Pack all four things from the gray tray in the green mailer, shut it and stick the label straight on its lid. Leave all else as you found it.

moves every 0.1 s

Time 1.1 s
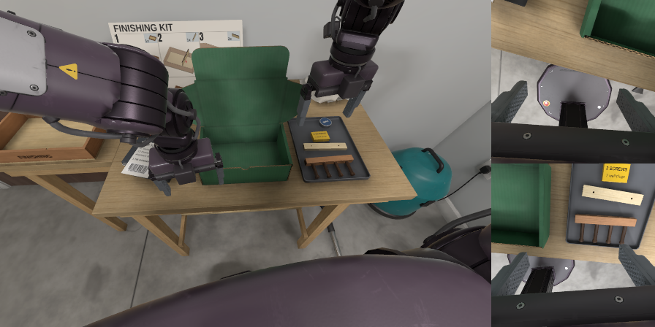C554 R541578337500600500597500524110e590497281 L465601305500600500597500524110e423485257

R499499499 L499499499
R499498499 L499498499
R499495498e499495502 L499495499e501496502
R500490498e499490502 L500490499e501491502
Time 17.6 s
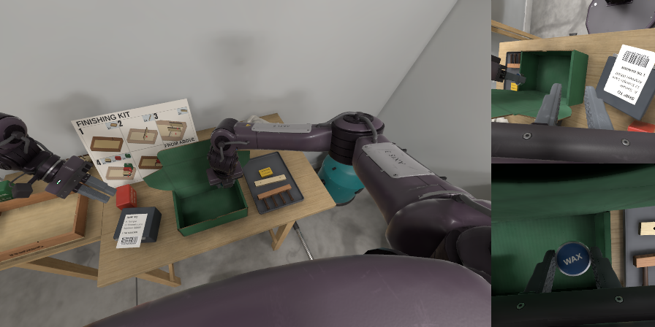C554 R477662342494598520595500531042e552575317 L400628312567573486428561467028e374541254

L494507511487479494500
L496506511487479495500
L499505509486480495500
L502505509486480496500
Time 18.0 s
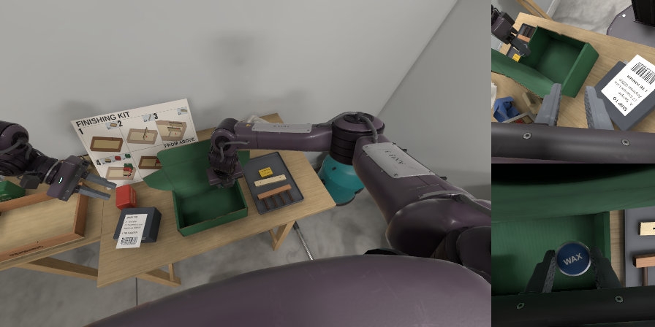C554 R477662342494598520595500531042e552575317 L397631318577564494449556435028e375548258

L504504510486480497500
L505503509486480496500
L507503509486480496500e497512494
L507503510485480497500e498512493
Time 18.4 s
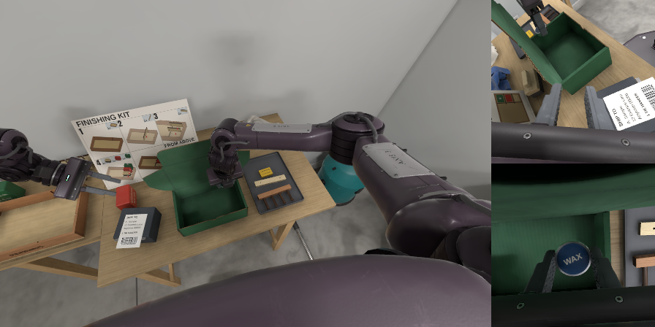C554 R477662342494598520595500531042e552575317 L398633322580559505475540412028e374555255

L506502510485480497500
L505503510485480496500
L505503510485480496500
L505504510485480496500
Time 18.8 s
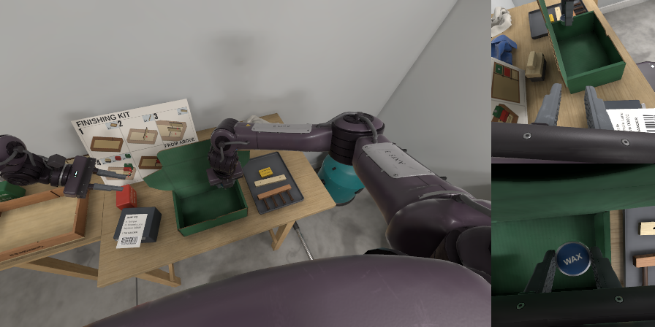C554 R477662342494598520595500531042e552575317 L400635327581557514502522402028e373561251

L505504509486480496500
L505503508487482497500
L503501504492489499500
L503499501498496500500
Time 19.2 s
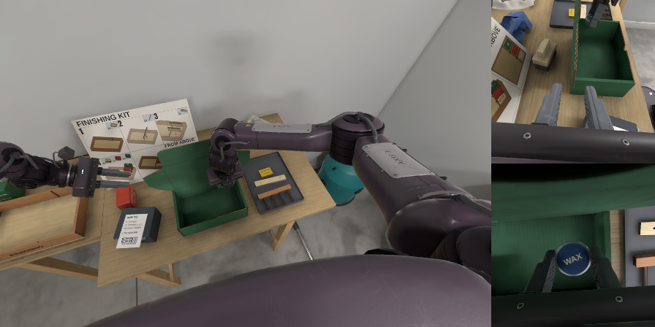C554 R477662342494598520595500531042e552575317 L401637331578557525529501404028e372566246

L502499500500499500500
L502499499
hold
hold
L502498498
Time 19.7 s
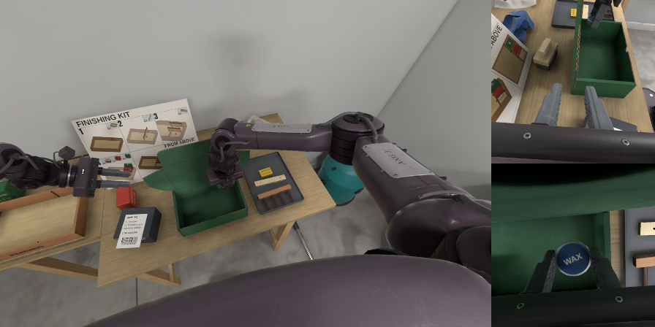C554 R477662342494598520595500531042e552575317 L401637332578557526531500405028e371566245

R503499499 L504498497
hold
hold
hold
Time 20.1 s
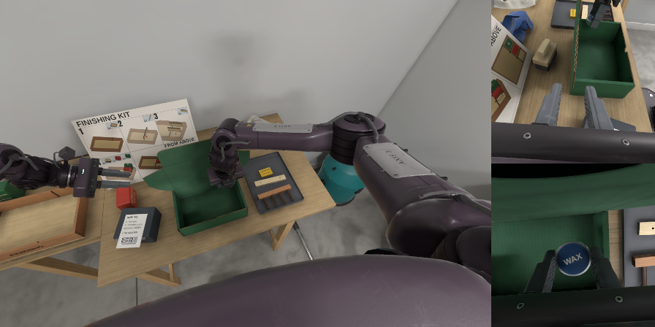C554 R477662342494598520595500531042e553575317 L402637331578557526531500405028e371566244

R501518499
R501536499
R501542499
R501539500
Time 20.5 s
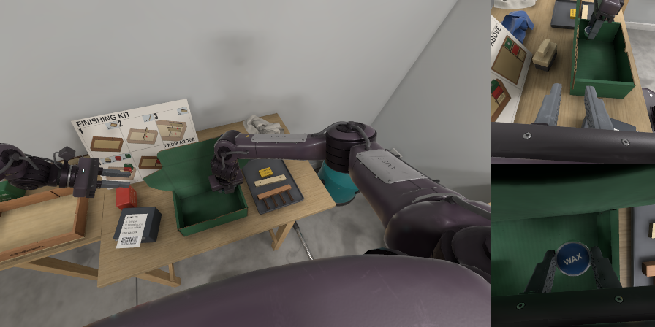C554 R477675342494598520595500531042e550580315 L402637331578557526531500405028e371566244

R502532499e490512495
R502524499501500500510e491508496
R501515499500500500504e494506496
R501509498500500501508e495504498
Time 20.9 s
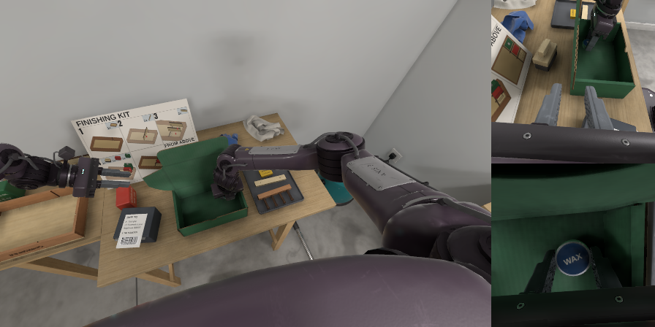C554 R477687342494598520595499531042e547585313 L402636331578557526531500405028e371566244

hold
R501500499500500500500
hold
hold
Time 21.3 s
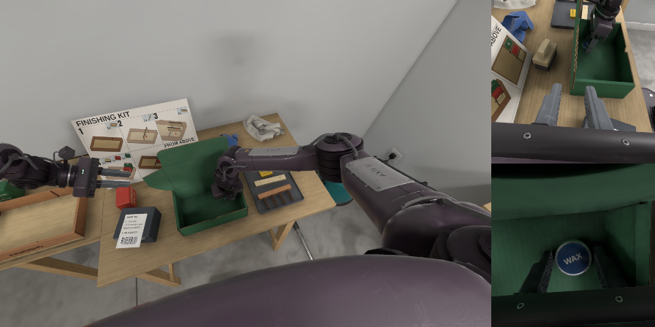C554 R477688342494598520595500531050e547585313 L402636331578557526531500405028e371566244

hold
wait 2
R501473499
R502448499500500500493 L502499498
R505442501500499500500
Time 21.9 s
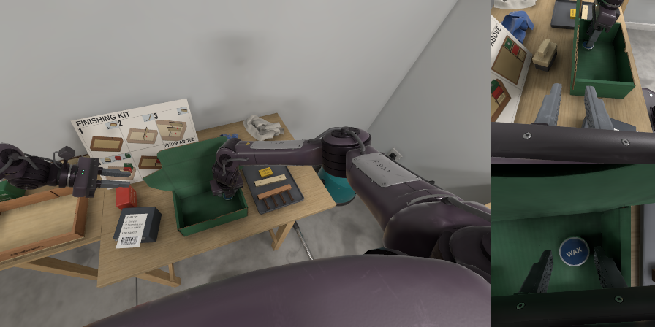C554 R477677342493598520595500531050e551581315 L402636331578557526531500405028e371566244

R509451502500496499500e512477509
R518468505499488498500e516479507
R527485508498479497500e522485503
R532495509498475497500e525487501
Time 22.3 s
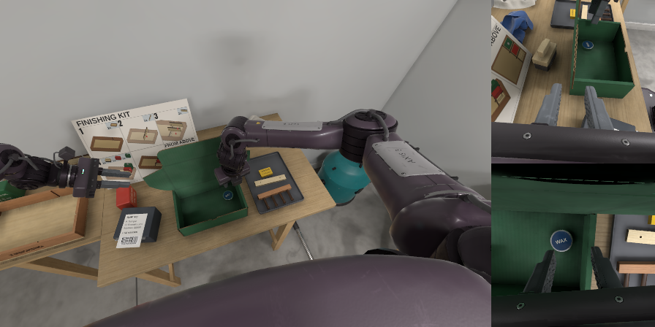C554 R483663344493598518590498544043e559573318 L402636331578557526531500405028e371566244

R534498509499475497500
R535499509499475497500
R534499509498475497500
R534499509498475497500
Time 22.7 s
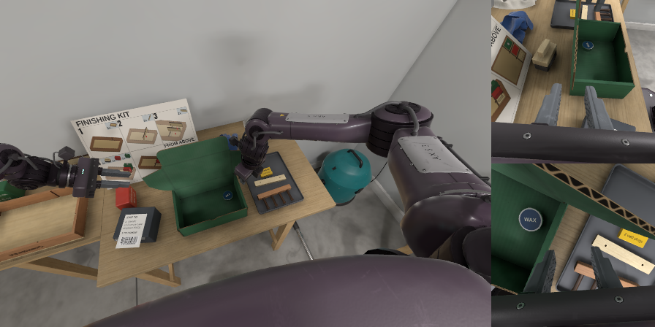C554 R499662348491599512563496578043e570567316 L402636331578557526531500405028e371566244

R533500511499475497500
R532501514499475496500
R530501517498475496500e501489502
R528503519498475497500e497491503
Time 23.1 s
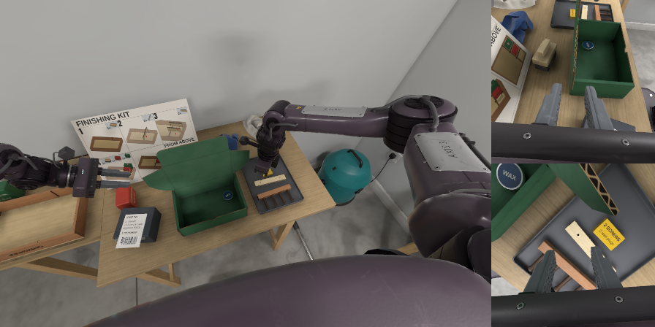C554 R512662355493600506528496596043e575563316 L402636331578557526531500405028e371566244

R525505522499475497500e491494505
R520509523499475496500
R513512523499475497500
R505518521499475497500
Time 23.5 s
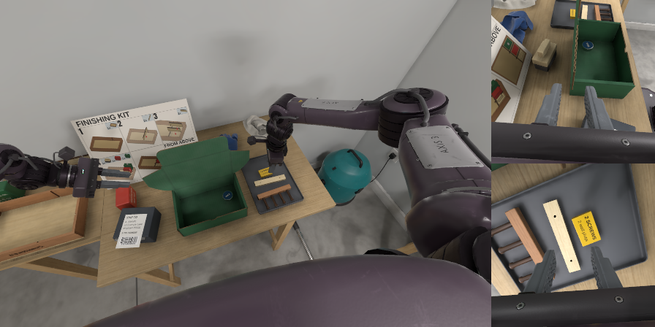C554 R521666365496600502490498600043e570561318 L402636331578557526531500405028e371566244

R499521518499476496500
R497515512499484498500
R498506505500492499500
R501501501
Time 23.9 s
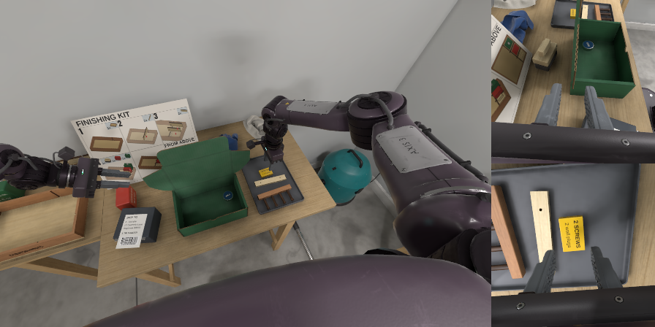C554 R520673371499600499467501594043e559565319 L402636331578557526531500405028e371566244

hold
hold
hold
R501515498
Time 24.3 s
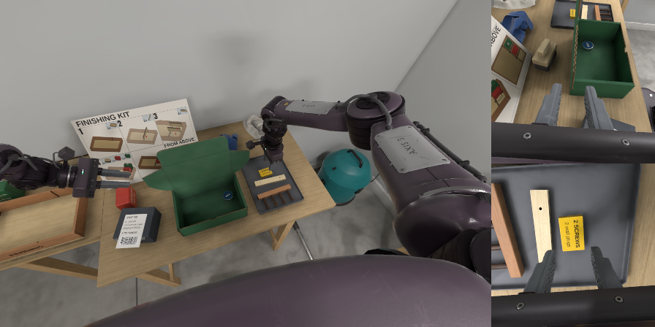C554 R520673371500600500465500594043e558565320 L402636331578557526531500405028e371566244

R500530498
R500531498
R501523499500500500497
R502515498
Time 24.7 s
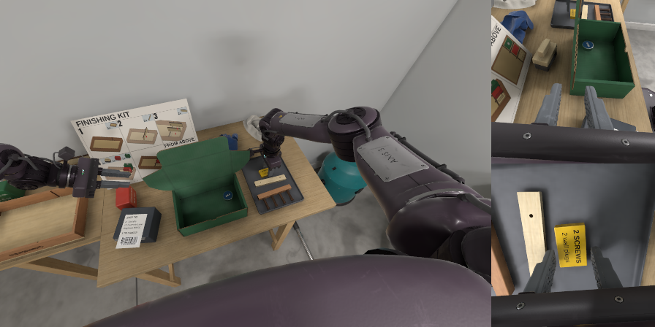C554 R520686371500600499465501594043e551573318 L402636331578557526531500405028e371566244

R501509498
R501503498
hold
R502499498501500500496
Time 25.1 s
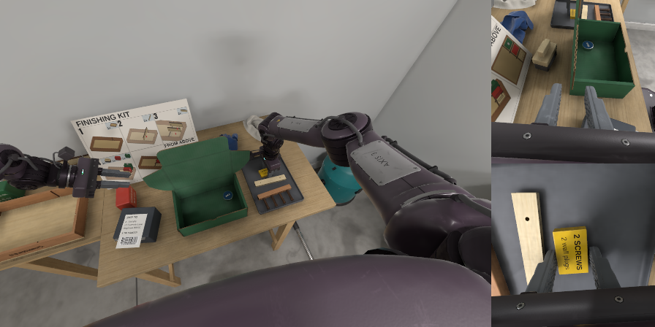C554 R520688371500600499465501594040e549575317 L402636331578557526531500405028e371566244

hold
R502499498500500501496
hold
R501499498
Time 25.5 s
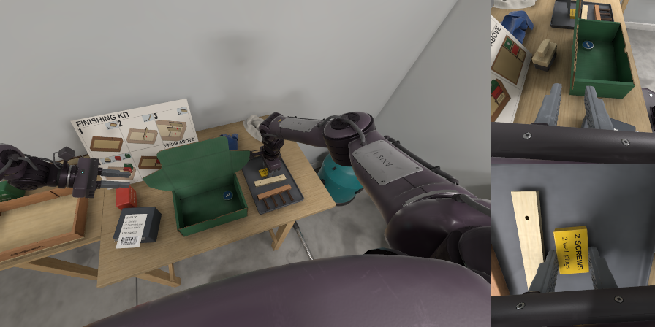C554 R520688371499600500465500594035e550575317 L402636331578557526531500405028e371566244

hold
hold
hold
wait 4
R501493498
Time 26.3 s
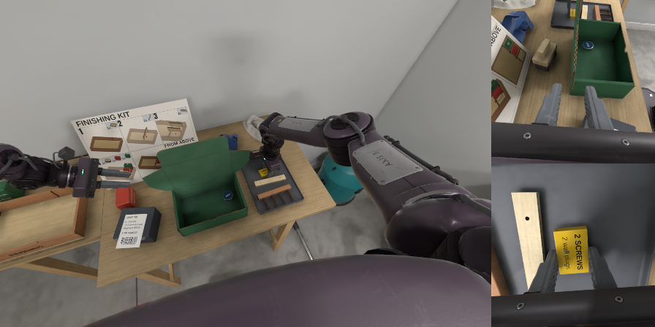C554 R520688371499600500465500594035e550575317 L402636331578557526531500405028e371566244

R502485496
R505469489
R507456480e538468504
R508454469500501500500
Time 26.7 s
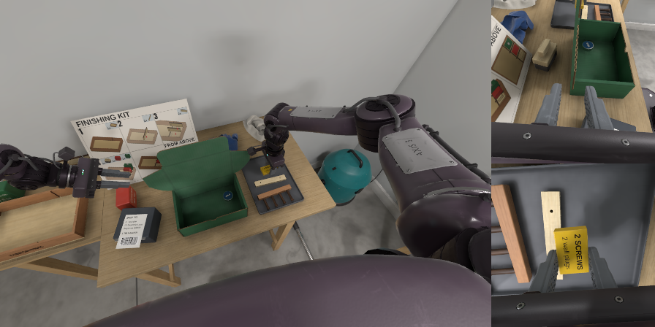C554 R521676367499600501465499594035e563565318 L402637331578557526531500405028e371566244

R504462459
R491473455499501500500
R477483455
R466491456
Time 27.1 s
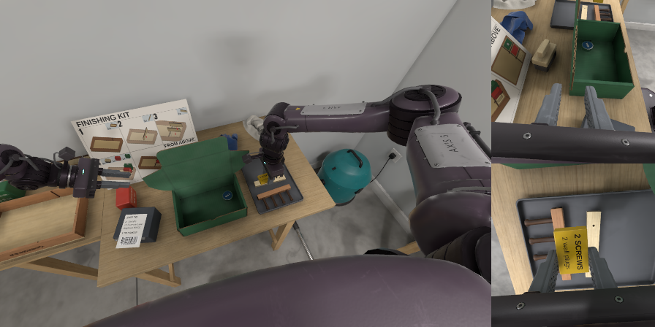C554 R515663346499600500467500594035e574559317 L402637331578557526531500405028e370567245

R459495457500501500500e478503507
R454497462
R452498469499501500500
R452499476499501500500
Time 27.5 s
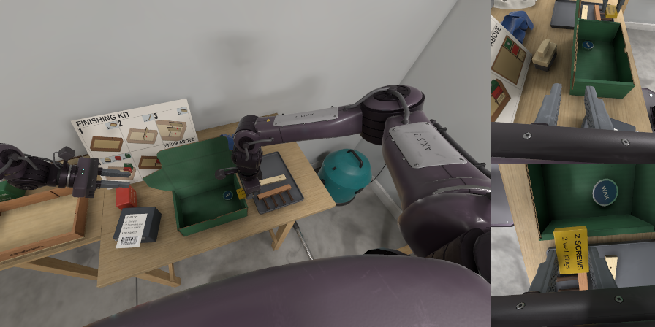C554 R494662331500600500468500595035e563561320 L402636331578557526531500405028e371566244

R459500483
R476500491
R494500496
hold
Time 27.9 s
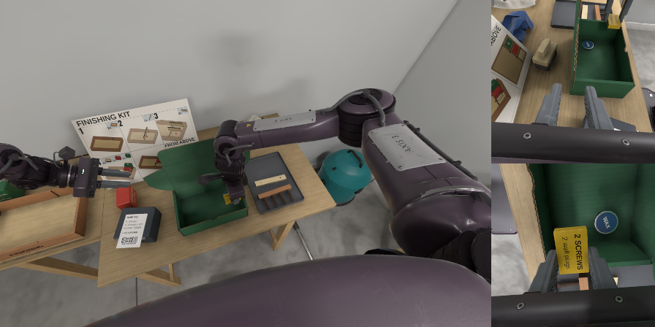C554 R486662328500600500468500595035e553563321 L402636331578557526531500405028e371566244

hold
hold
hold
R500500500
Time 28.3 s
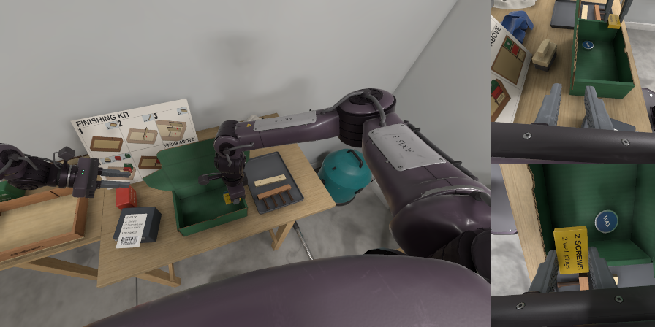C554 R485662328500600500468500595035e553563321 L402636331578557526531500405028e371566244

R500500501
hold
hold
hold
hold
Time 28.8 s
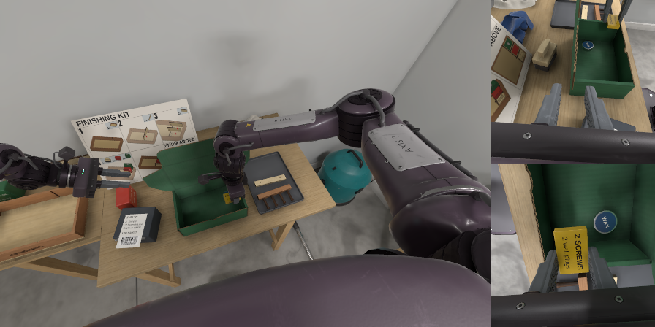C554 R485662328500600500468500595035e553564320 L402636331578557526531500405028e371566244

R501518499
R501537499
R501543499e487520495
R501541500e487519494
